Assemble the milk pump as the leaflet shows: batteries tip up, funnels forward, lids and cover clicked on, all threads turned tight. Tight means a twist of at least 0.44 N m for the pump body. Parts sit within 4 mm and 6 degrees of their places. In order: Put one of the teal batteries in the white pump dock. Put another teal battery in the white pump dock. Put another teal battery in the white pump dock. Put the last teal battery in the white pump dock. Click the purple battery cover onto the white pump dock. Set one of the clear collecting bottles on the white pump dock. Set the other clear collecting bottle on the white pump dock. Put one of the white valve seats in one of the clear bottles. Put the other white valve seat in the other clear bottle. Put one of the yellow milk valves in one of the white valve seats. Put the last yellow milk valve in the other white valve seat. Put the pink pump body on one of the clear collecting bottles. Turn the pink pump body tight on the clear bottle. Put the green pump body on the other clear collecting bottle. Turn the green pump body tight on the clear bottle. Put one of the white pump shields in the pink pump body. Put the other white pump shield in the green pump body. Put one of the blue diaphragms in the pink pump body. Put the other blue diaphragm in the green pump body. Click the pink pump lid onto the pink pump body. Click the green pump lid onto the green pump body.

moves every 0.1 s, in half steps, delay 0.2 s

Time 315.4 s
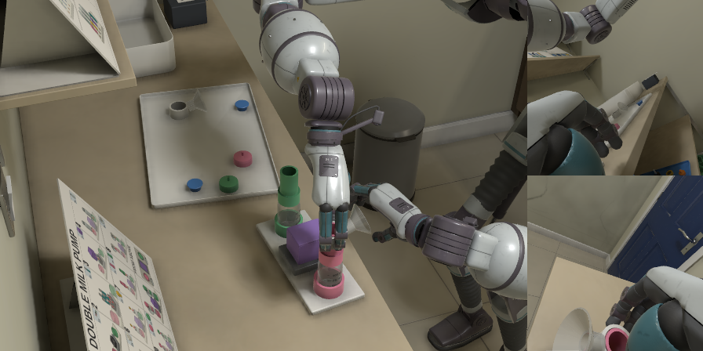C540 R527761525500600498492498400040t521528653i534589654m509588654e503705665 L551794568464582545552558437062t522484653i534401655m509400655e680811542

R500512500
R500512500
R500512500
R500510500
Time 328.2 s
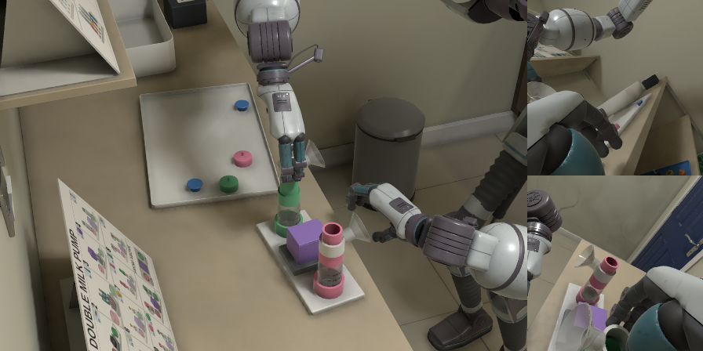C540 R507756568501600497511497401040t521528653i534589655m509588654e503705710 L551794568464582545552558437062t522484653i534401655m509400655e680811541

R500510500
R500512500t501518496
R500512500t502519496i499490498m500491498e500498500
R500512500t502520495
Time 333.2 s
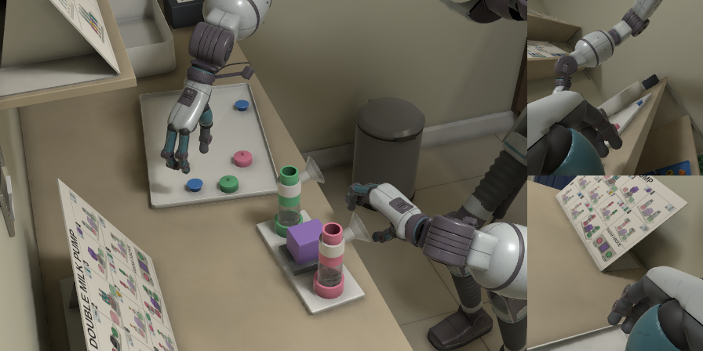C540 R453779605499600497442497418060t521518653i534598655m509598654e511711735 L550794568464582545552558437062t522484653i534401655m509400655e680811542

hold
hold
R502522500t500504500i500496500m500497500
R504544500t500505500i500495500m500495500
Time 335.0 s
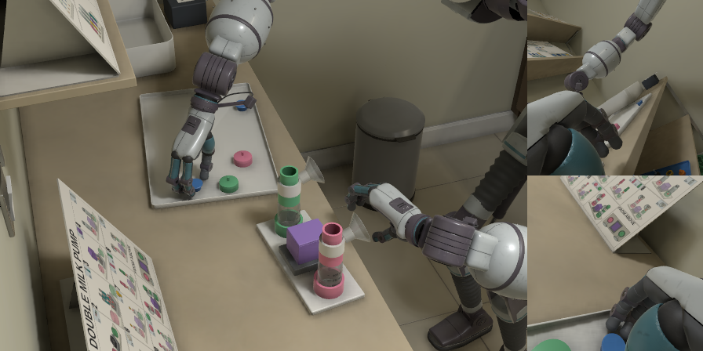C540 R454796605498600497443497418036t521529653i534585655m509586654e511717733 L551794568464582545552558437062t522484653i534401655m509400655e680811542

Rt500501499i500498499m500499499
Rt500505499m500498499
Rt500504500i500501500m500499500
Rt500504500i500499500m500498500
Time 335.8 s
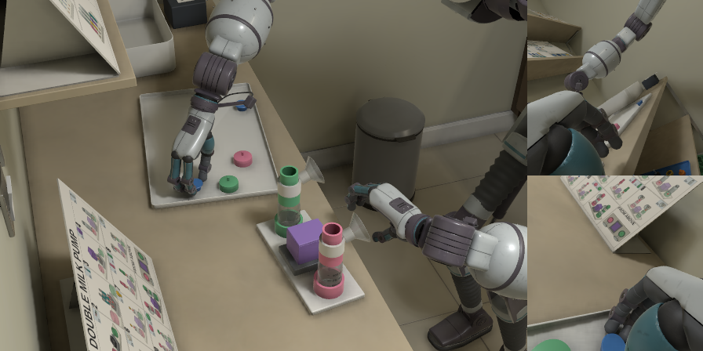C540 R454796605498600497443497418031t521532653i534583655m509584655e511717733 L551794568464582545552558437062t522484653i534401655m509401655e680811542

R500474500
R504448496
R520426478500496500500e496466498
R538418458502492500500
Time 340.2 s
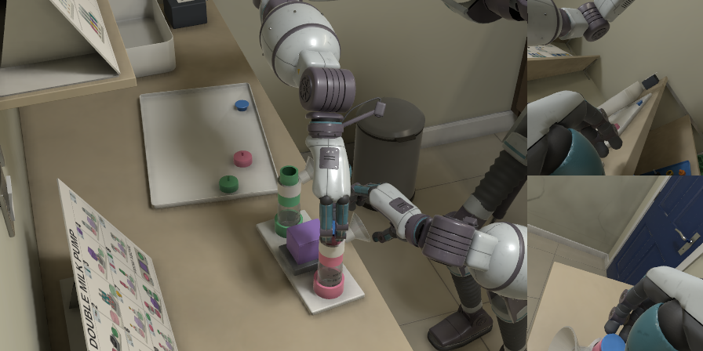C540 R528756525501600499490499400031t521532653i534582655m509583654e503702664 L551794568464582545552558437062t522484653i534401655m509401655e680811542

Rt500502500i500499500m500499500
Rt500501500i500499500m500499500
Rt500499500i500501500m500501500
hold
Rt500499500i500502500m500502500
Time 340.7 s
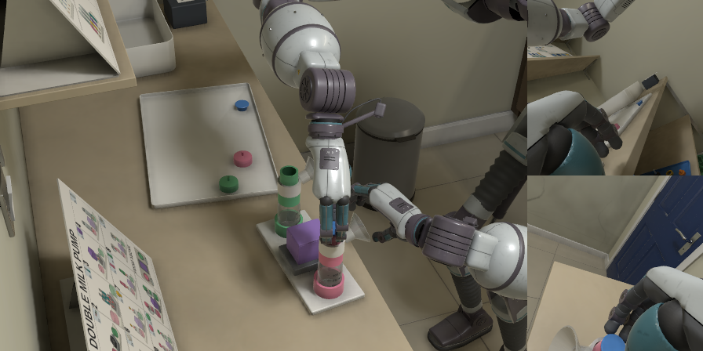C540 R527756525501600498490499400033t521530653i534583655m509584655e503702664 L551794568464582545552558437062t522484653i534401655m509401655e680811542

Rt500499500i500502500
Rt500495500i500505500m500505500
Ri500506500
hold
Rt500499500
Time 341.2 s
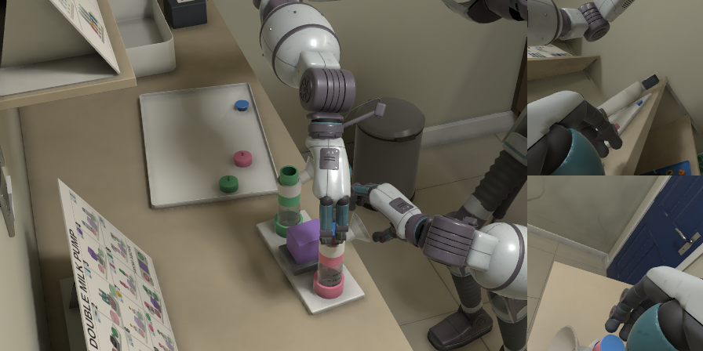C540 R527756525501600498490499400041t521527653i534588655m509589655e503702664 L551794568464582545552558437062t522484653i534401655m509401655e680811542

Rm500501500
hold
R500488500
R500464500e500478502
R496438512e500462510
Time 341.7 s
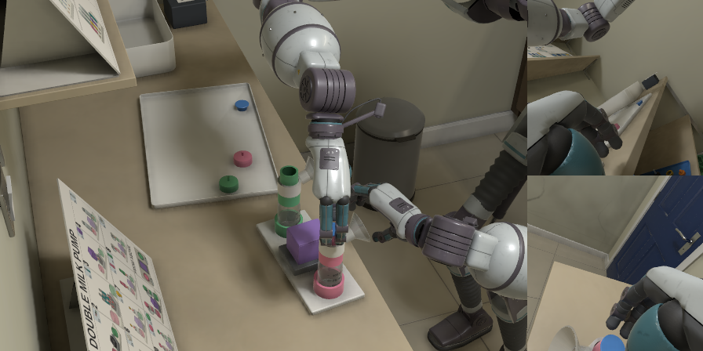C540 R527755525501600498490499400044t521526653i534590655m509590655e503701664 L551794568464582545552558437062t522484653i534401655m509401655e680811542

R490426534500498498500e496462536
R482436560e492472562
R474470586500498500500e490490586
R470496600500496500500e492502598
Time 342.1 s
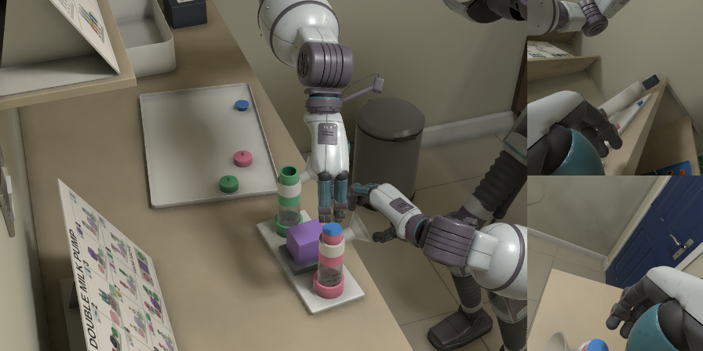C540 R526742532502600498491498400045t521526653i534590655m509590655e502694672 L551795568464582545552558437062t522484653i534401655m509401655e680811542

R468512604
R470522602502496498500
R470522602e504522606
R470524602500496500500e510518604
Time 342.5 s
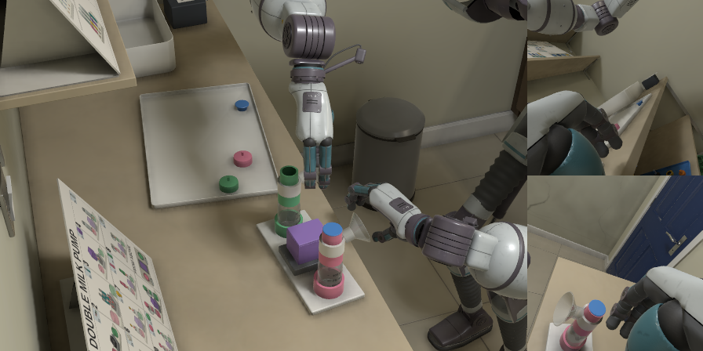C540 R519743553501600498494498400045t521526653i534590655m509590655e501697694 L551794569464582545552558437062t522484653i534401655m509401655e680811542

R470524602e516516604
R470522602502496500500e520514600
R470524602502496498500e526514600
R470526600e530518598
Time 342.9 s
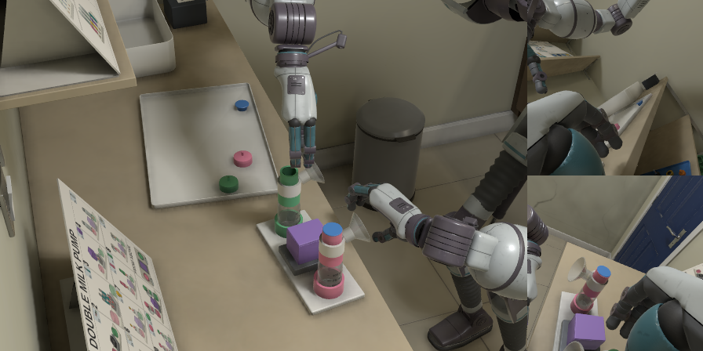C540 R512748576500600497496497400045t521526653i534590655m509590655e505700717 L550794568464582545552558437062t522484653i534401655m509400655e680811541

R470520600500498500500e536514598
R472528602502496500500e538516592
R470522600e542510590
R470524600502496498500e546512588
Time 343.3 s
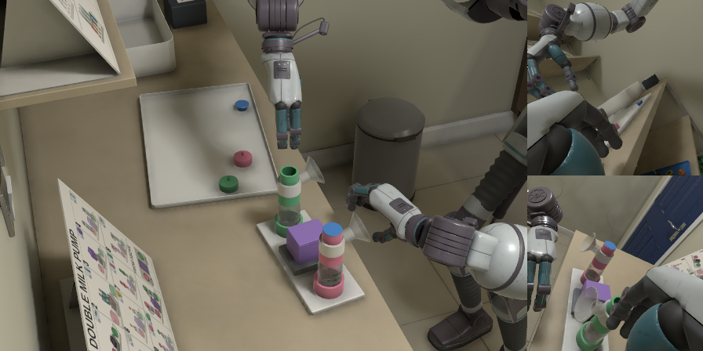C540 R506753598500600497499497400045t521526653i534590655m509590655e512704739 L550794568464582545552558437062t522484653i534401655m509400655e680811542

R470520600e548508580
R470524600500496500500e552506580
R472526600
R470522600500498500500
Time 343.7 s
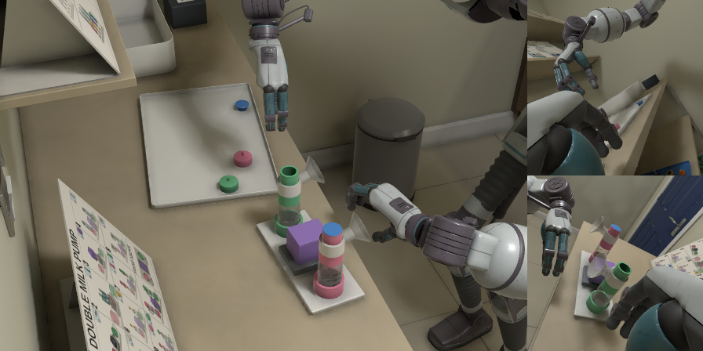C540 R499758620501600497501497400045t521526653i534590655m509590655e523706757 L551795568464582545552558437062t522484653i534401655m509401655e680811542

R470522600502496500500
R470524600
R470524600500498498500
R470522602500496498500
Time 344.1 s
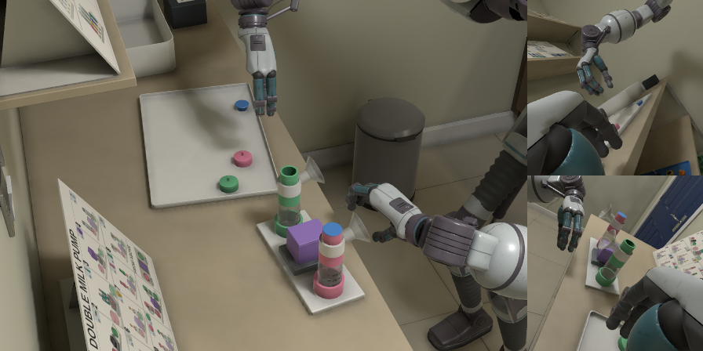C540 R493763642500600497503497400045t521526653i534590655m509590655e536707772 L551794568464582545552558437062t522484653i534401655m509401655e680811542

R470522602
R470524600502498500500
R468526598502498502500
R470526596500496500500
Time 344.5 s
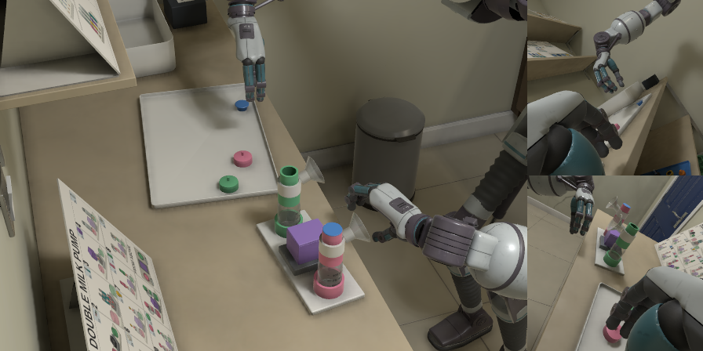C540 R486768664501600497506497400045t521526653i534590655m509590655e547706782 L551794568464582545552558437062t522484653i534401655m509401655e680811542

R472528592500496500500
R478532576
R486536550
R494530524
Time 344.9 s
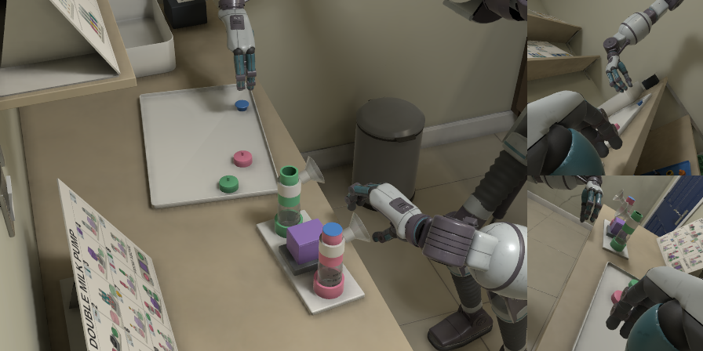C540 R480775683500600496508496400045t521526653i534590655m509590655e555705787 L551794569464582545552558437062t522484653i534401655m509401655e680811542

R496514508
hold
hold
hold
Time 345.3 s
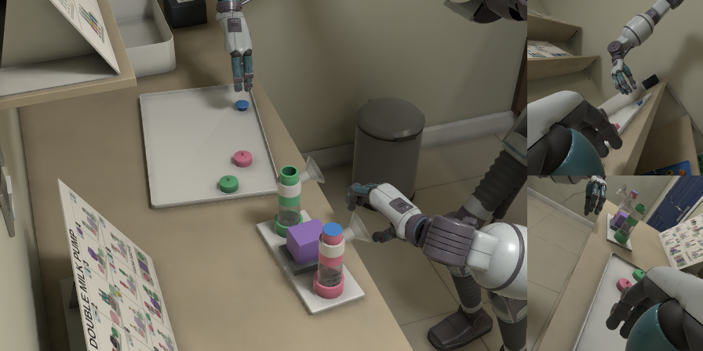C540 R479778687500600497508497400045t521526653i534590655m509590655e555705788 L551794568464582545552558437062t522484653i534401655m509401655e680811542

R500522502t500498500i500502500m500502500
R498546504
R496566504t500498500
R496574502
R500560500
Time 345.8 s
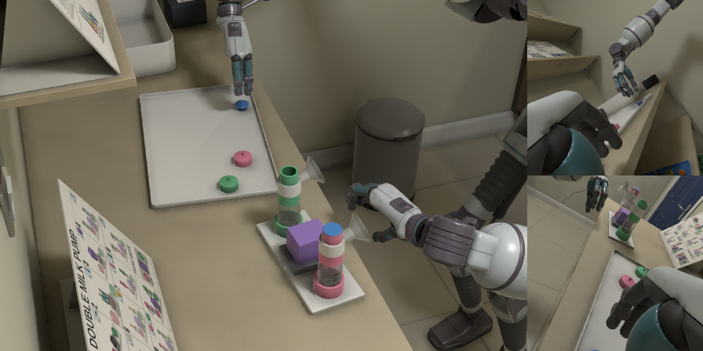C540 R479785687500600497508497400048t521524653i534592655m509592655e554706787 L551794568464582545552558437062t522484653i534401655m509401655e680811541

R500534500
R502514500
hold
hold
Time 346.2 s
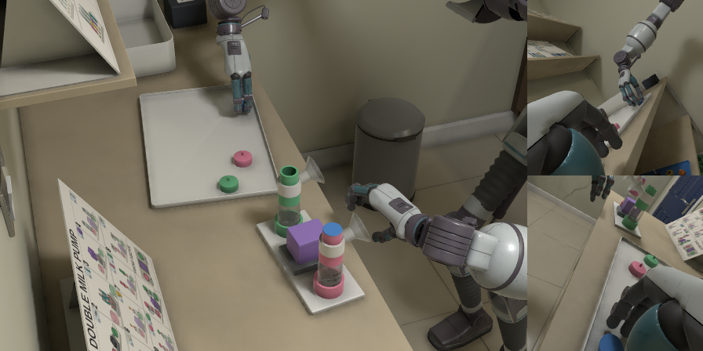C540 R478796687500600497508497400048t521524653i534592655m509592655e552708786 L550794568464582545552558437062t522484653i534401655m509401655e680811541

hold
Rt500503500i500497500m500498500
Rt500506500i500493500m500494500
Rt500509500m500491500
Rt500505500i500493500m500495500
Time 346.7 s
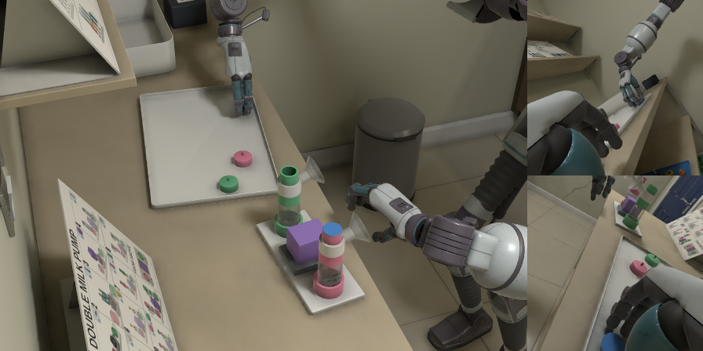C540 R479796687500600497508497400043t521526653i534589655m509590655e552708786 L551794568464582545552558437062t522484653i534401655m509401655e680811542

Rt500504500i500494500m500495500
Rt500504500m500495500
Rt500501499i500498499m500499499
Rt501505499i499497499m500499499
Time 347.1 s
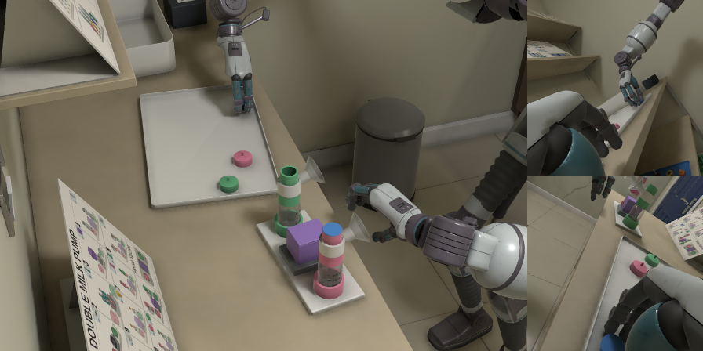C540 R479796687500600497508497400031t521531654i534583655m509583655e552708786 L551794568464582545552558437062t522484653i534401655m509401655e680811542

Rt501507498i499497499m500499499
Ri499496499m500497499
hold
hold
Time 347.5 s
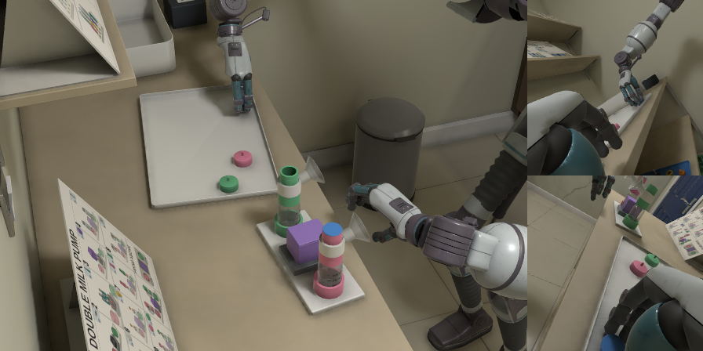C540 R479796687500600497508497400030t521532653i534582655m509583654e552708786 L551794568464582545552558437062t522484653i534401655m509401655e680811542

R502478494
R504454480
R510444450
R518446420
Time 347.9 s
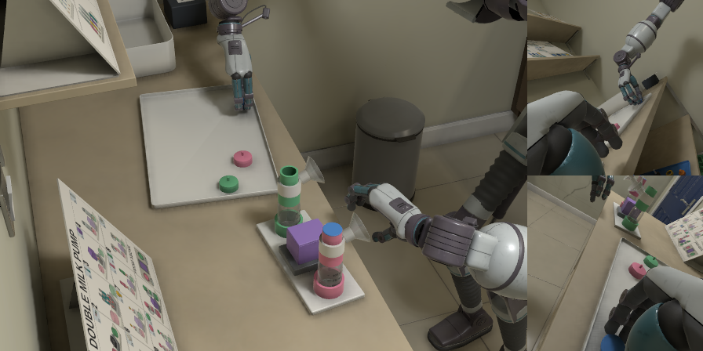C540 R479791685500600497508497400030t521532653i534582655m509583654e553707786 L550794569464582545552558437062t522484653i534401655m509401655e680811541

R524452406
R524456402
R524460402
R524462400
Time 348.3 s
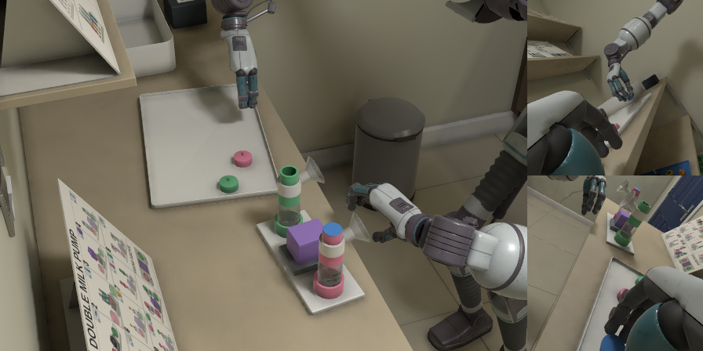C540 R484781667500600497508497400030t521532653i534582655m509583654e546709781 L551795568464582545552558437062t522484653i534401655m509401655e680811541

R524462400e450504454
R526462400
R524460400
R524462400
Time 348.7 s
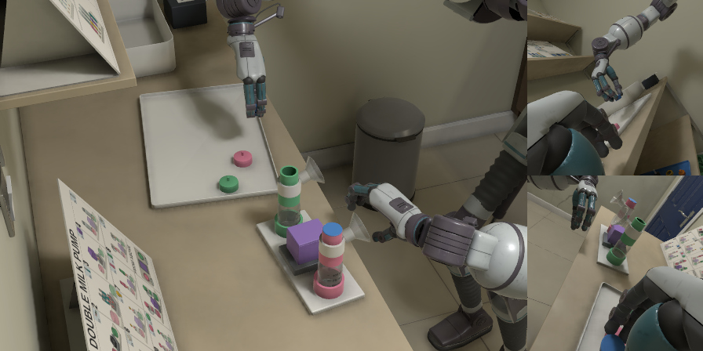C540 R489772645500600497508497400030t521532653i534582655m509583654e536710772 L550794568464582545552558437062t522484653i534401655m509401655e680811541

R524462400
R526462402e448498432
R524460402e448494426
R524460400e450494424
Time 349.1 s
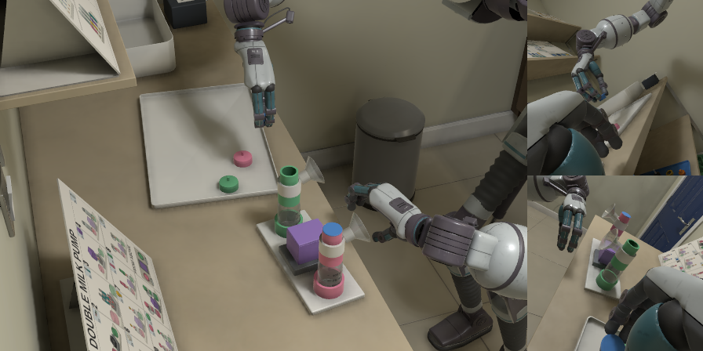C540 R495764623501600497508497400030t521532653i534582655m509583654e524711758 L550794568464582545552558437062t522484653i534401655m509401655e680811541

R526464400e452494420
R524462402e454490414
R524462402e458490414
R524462400e460486406
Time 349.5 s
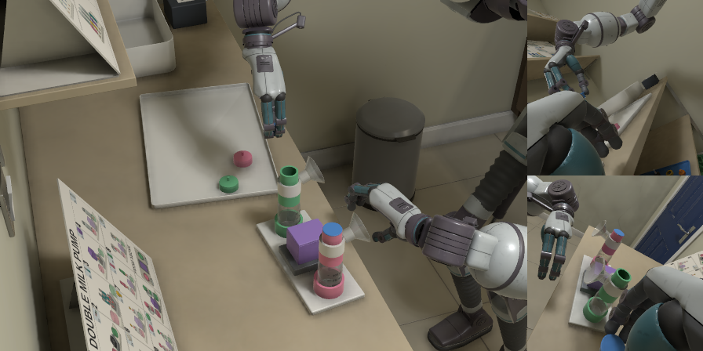C540 R500755601501600497508497400030t521532653i534582655m509583654e513710740 L551795568464582545552558437062t522484653i534401655m509401655e680811541

R524464400500500502500e464484404
R524470402e470486408
R524480408e476490412
R520498420e482498424
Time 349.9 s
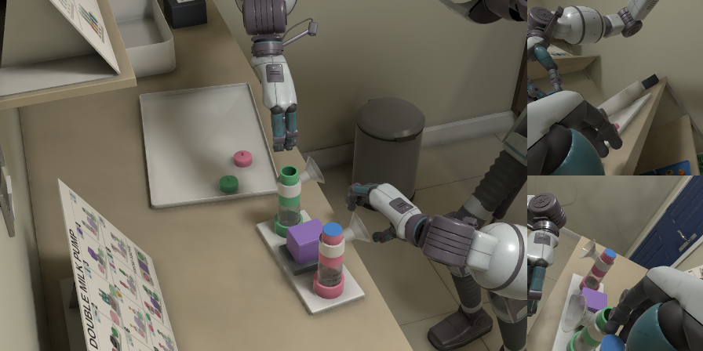C540 R505747580500600498508498400030t521532653i534582655m509583654e505706720 L550794568464582545552558437062t522484653i534401655m509401655e680811541

R512520452e490508454
R504530484e498514488
R500526502e502514506
hold
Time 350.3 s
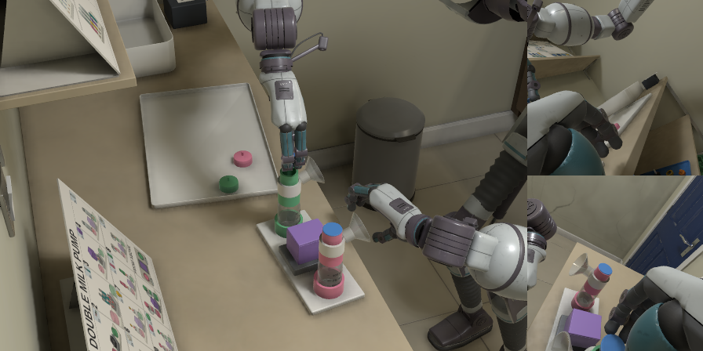C540 R508750568500600498508498400030t521532653i534582655m509583654e503707709 L551795568464582545552558437062t522484653i534401655m509401655e680811541

hold
hold
hold
hold
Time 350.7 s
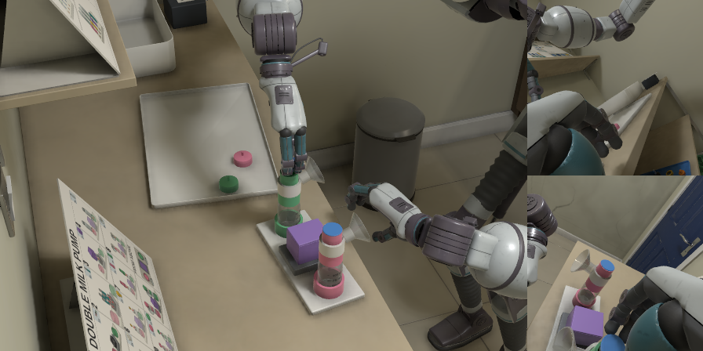C540 R508751569500600497508497400030t521532653i534582655m509583654e503708709 L551794568464582545552558437062t522484653i534401655m509401655e680811542

R500502500
R498502500502500500500
R498504498504500500500
R498504498506500500500
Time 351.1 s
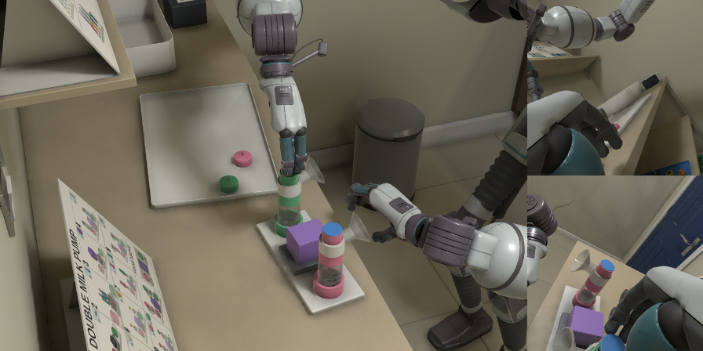C540 R508752569500600498508498400030t521532653i534582655m509583654e503708709 L551794569464582545552558437062t522484653i534401655m509401655e680811542

R498506498
R498508500
R498510502
R500510502
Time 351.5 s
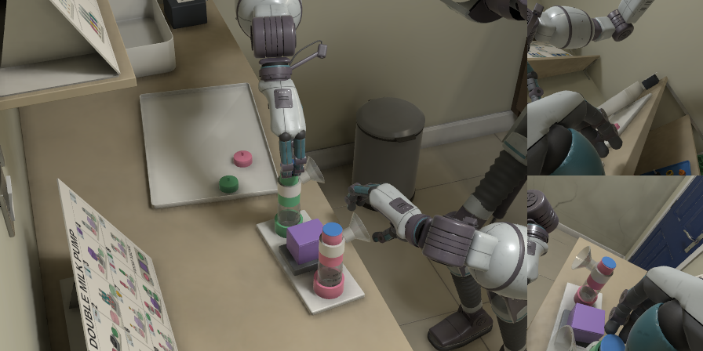C540 R508753568500600500508500400030t521532653i534582655m509583654e503708707 L551794568464582545552558437062t522484653i534401655m509401655e680811542

R500512500t499506499i500496499m500498500
R500512500
R500508500
hold
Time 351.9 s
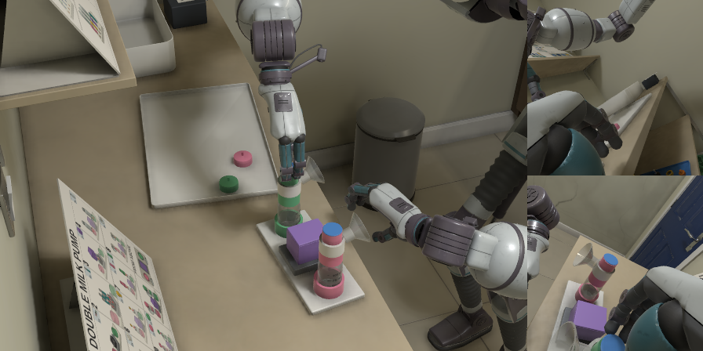C540 R508755568500600500508500400030t520532653i534582655m509583655e503709708 L551794568464582545552558437062t522484653i534401655m509401655e680811542

R500500500
hold
Rt502506499
Rt501503500i500498500m500499500
Rt499500500i500499500m500499500
Rt499500500i500501500m500501500
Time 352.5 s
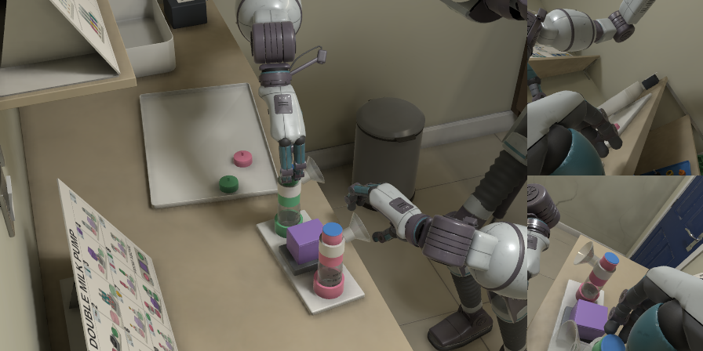C540 R508756568500600500508500400030t520532653i534582655m509583655e503709708 L551794568464582545552558437062t522484653i534401655m509401655e680811542

Rt500499500
Ri500502500m500502500
Rt500499500m500502500
Rt500495500i500505500m500505500
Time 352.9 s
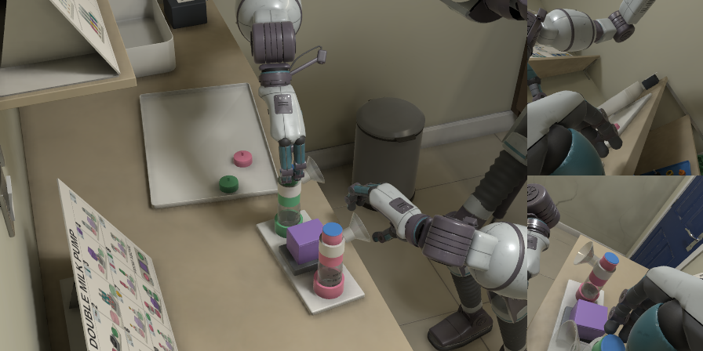C540 R508756568500600500508500400033t520531653i534583655m509584655e503709708 L551794568464582545552558437062t522484653i534401655m509401655e680811542

Rt501495500i500506500m500505500
hold
Ri499503500
hold
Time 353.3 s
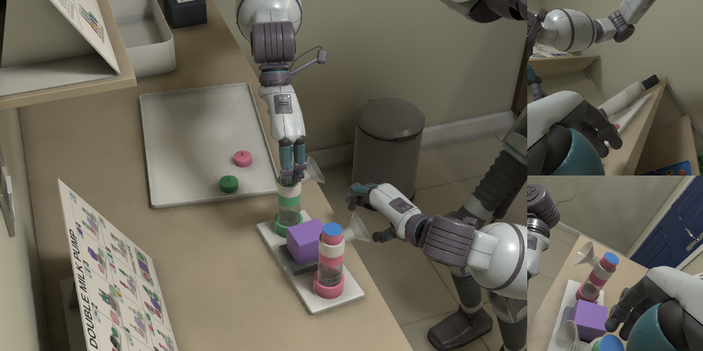C540 R508756568500600500508500400042t520526653i534588655m509589655e503709708 L551794568464582545552558437062t522484653i534401655m509401655e680811542

hold
R500488500t501500500
R500466500
R494452514
R482454542e506476536
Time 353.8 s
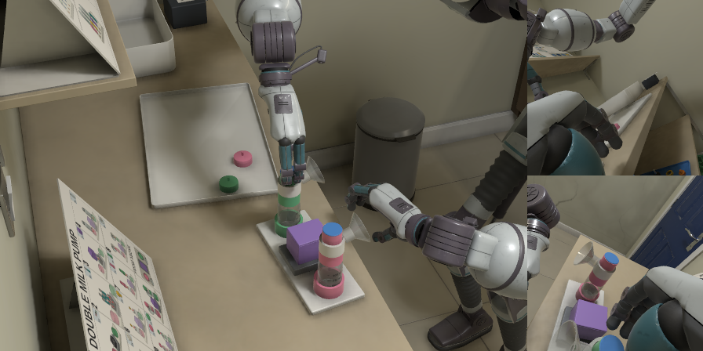C540 R508754568500600500508500400044t521526653i533590655m509590655e503708708 L550794568464582545552558437062t522484653i534401655m509401655e680811542

R470472566e512486562
R464500582e518504576
R464524586498500498500e524516584
R462536586e526518578
